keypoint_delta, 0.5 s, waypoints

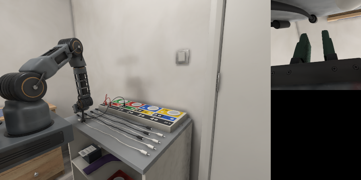R -444 311 905, -60 50 62, -72 0 -70, 26. Base. Camera 1140, -1 18 98, 100 3 0

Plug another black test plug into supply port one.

R498526498498501496505502502 B500500500
